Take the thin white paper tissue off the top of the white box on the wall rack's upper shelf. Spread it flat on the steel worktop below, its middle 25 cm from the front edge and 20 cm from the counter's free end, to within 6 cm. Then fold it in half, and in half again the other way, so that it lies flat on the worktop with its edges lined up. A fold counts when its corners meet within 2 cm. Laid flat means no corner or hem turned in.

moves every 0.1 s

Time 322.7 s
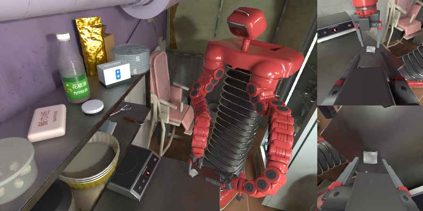C534 R555742435500600501415500447070e568673482 L573726416440547565574500568062e637659399

hold
hold
R501499502
hold
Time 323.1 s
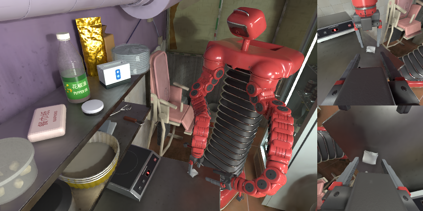C534 R555742435500600501423500436070e568673482 L573726416440547565574500568062e637659399

hold
hold
R499502503500503500500
R498506504500505500500
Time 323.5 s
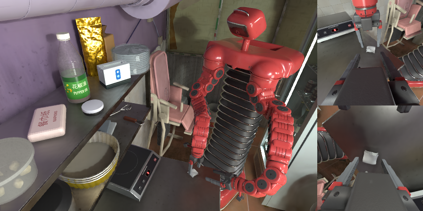C534 R555742435500600501423500437070e568673482 L573726416440547565574500568062e637659399

R497512505499508500500
R497515505499508500500
R498516504499506500500
R499514503500503500497
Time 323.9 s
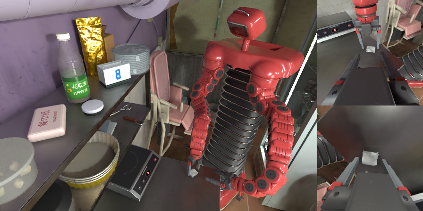C534 R554747436500600500418500443070e569677483 L573726416440547565574500568062e637659399

R500511503
R500507502
hold
hold
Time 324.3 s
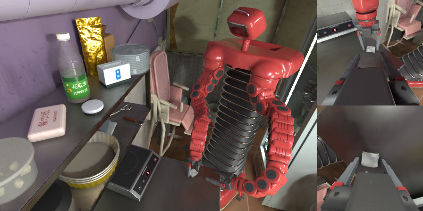C534 R554750436500600500418500443067e569679483 L573726416440547565574500568062e637659399

hold
R501499502500500500487
hold
hold
hold
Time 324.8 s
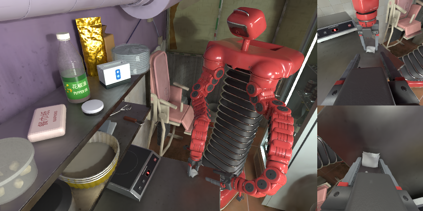C534 R554750436500600500417500443054e569679483 L573726416440547565574500568062e637659399

R500499501500500500486
hold
R500499502499500500497
hold
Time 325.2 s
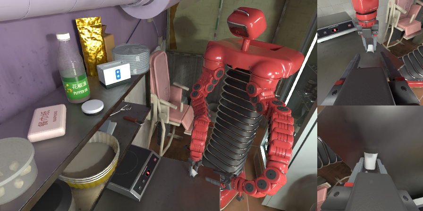C534 R554750436500600500418500443038e569679483 L573726416440547565574500568062e637659399

hold
hold
hold
R500499501500500500490
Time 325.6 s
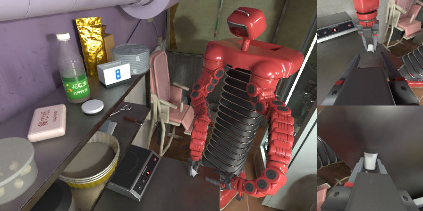C534 R554750436500600500417500444038e569679484 L573726416440547565574500568062e637659399

R500498501500500500490
R500498501500500500503
hold
R500498502500500500490
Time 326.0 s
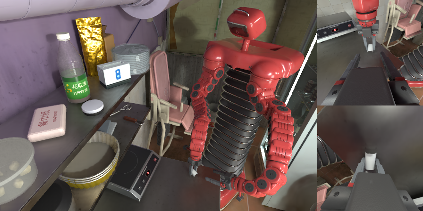C534 R554750436500600500417500444028e569679484 L573726416440547565574500568062e637659399

hold
hold
hold
hold
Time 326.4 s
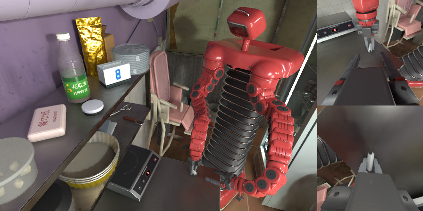C534 R554750436500600500417500444018e569679484 L573726416440547565574500568062e637659399

hold
R501499501500500500491
R501499501500500500491
R501499501500500500495
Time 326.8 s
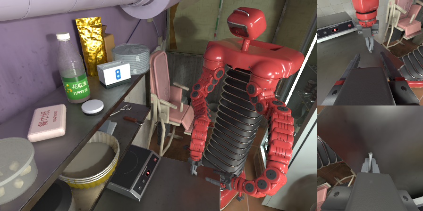C534 R554750436500600500417500444003e569679483 L573726416440547565574500568062e637659399

R500499502
R500499502
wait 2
R498497499498499502500e506503500
R495494496496497504500e511504500
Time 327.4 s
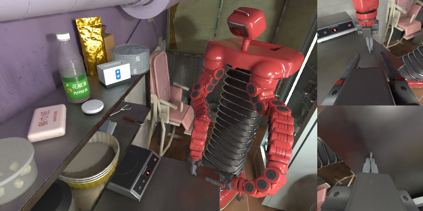C534 R554750436500600499418499443002e569679484 L573726416440547565574500568062e637659399

R489490492492494507500e519507501
R483486488489491509500e524510502
R478486485487489511500e525513504
R476489483486487513500e524517505
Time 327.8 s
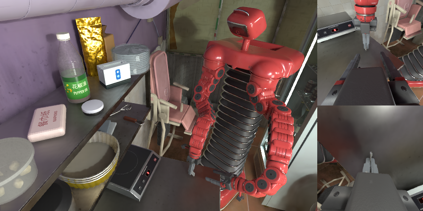C534 R548746432491599487424485436002e576681484 L573726416440547565574500568062e637659399

R475492482485487514500e520520506
R474493482484486514500
R475495482484486514500
R475496481484486514500
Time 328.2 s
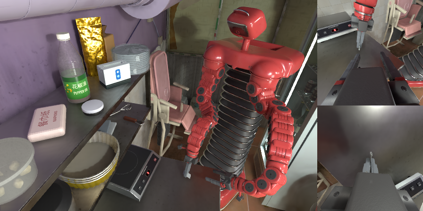C534 R540744425480593469439463430002e582687487 L573726416440547565574500568062e637659399

R475497481484487514500
R475499482484487514500
R475500481484487514500
R476501482484487513500
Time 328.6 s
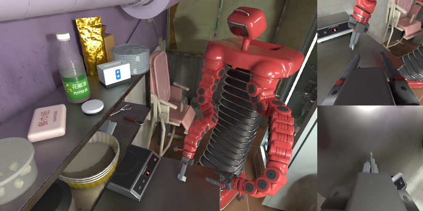C534 R532744419473582450456443430002e582693491 L573726416440547565574500568062e637659399

R481505486486489511500
R487509490488492509500
R493509494
R497507497495498503510
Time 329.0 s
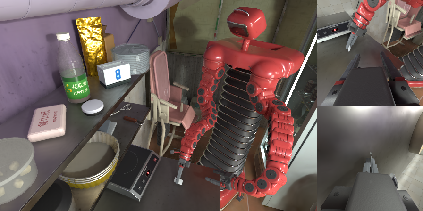C534 R527747415470573439468432434002e580699495 L573726416440547565574500568062e637659399

R499503498497499501508
R498498498498500501520
R498496498499500500500
R498493498500500500522
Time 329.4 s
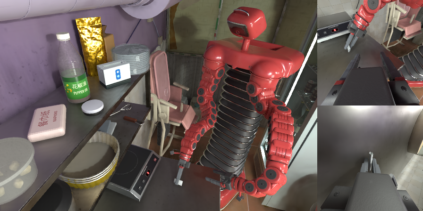C534 R527747414470572437469430435018e580700496 L573726416440547565574500568062e637660399

R499493500
R502495505502500499517
R504496509504500498500
R506498513507500497509
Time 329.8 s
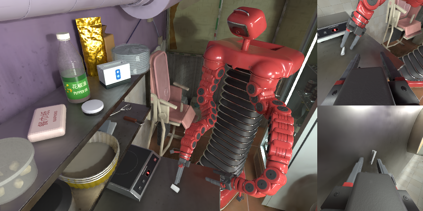C534 R527744415470573438469431434048e580699495 L573727416440547565574500568062e637660399

R506497513508500496500
R506496513509500496505
R505488511507500497500
R504480509504500498504
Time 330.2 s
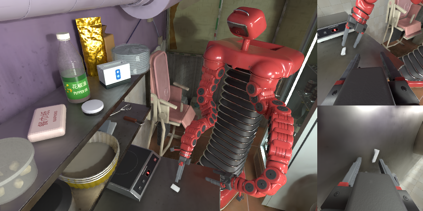C534 R528743419473579445466439428058e580696494 L573726416440547565574500568062e637660399

R504471507
R503467506
R503465504
R502466504e504480493
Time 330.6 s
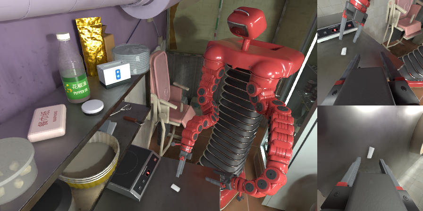C534 R529733420474580445466439428058e582691492 L573726416440547565574500568062e637660399

R501472503e502483494
R501480503501500500503e500487495
R501488502e499492496
hold
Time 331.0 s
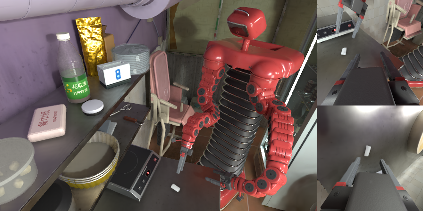C534 R530727421474580446466440428061e583686490 L573726416440547565574500568062e637659399

hold
hold
hold
hold
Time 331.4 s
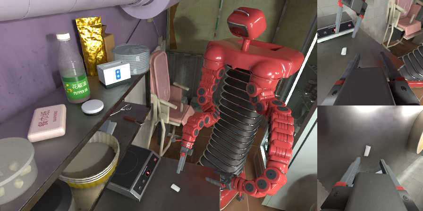C534 R530726421474580446466440428061e583686490 L573726416440547565574500568062e637659399

hold
hold
hold
hold
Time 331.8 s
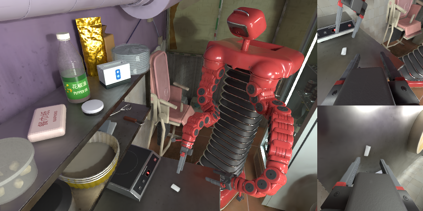C534 R530726421474580446466440428061e583686490 L573726416440547565574500568062e637659399

done
